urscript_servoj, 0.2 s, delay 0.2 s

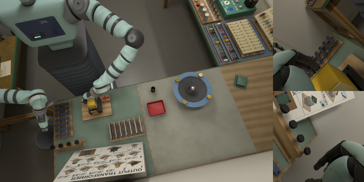R joints 65 38 -78 101 63 -108 108, 496 -128 171, 3 -35 -94, 100 2 3, 11, tips 13 23 105, 13 56 106, 5 37 63. L joints 67 61 -95 108 113 -25 -47, 383 124 133, 10 -9 -99, 2 100 -8, 41, tips 12 -11 105, 18 -65 106, 3 -65 105. Torso joints 380. Base. Camera 776 393 1097, -38 1 -93, 20 98 -7
servoj([1.1378, 0.6611, -1.3564, 1.7652, 1.1043, -1.8927, 1.8854]) # right
rq_move(220) # right
set_thumb([0.013, 0.023, 0.105]) # right
set_index([0.013, 0.056, 0.106]) # right
set_middle([0.005, 0.037, 0.063]) # right
servoj([1.1765, 1.0659, -1.6638, 1.8908, 1.9733, -0.4437, -0.8253]) # left
rq_move(125) # left
set_thumb([0.012, -0.011, 0.105]) # left
set_index([0.018, -0.065, 0.106]) # left
set_middle([0.003, -0.065, 0.105]) # left
set_torso([0.380])
set_base([0.000, 0.000, 0.0000])

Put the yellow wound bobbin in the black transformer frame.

rq_move(219) # right
set_thumb([0.013, 0.022, 0.105]) # right
set_index([0.013, 0.057, 0.105]) # right
set_middle([0.005, 0.036, 0.063]) # right
servoj([1.1645, 1.0603, -1.6647, 1.8851, 1.9551, -0.4277, -0.8296]) # left
rq_move(172) # left
set_thumb([0.013, -0.033, 0.101]) # left
set_index([0.017, -0.050, 0.102]) # left
set_middle([0.004, -0.058, 0.104]) # left
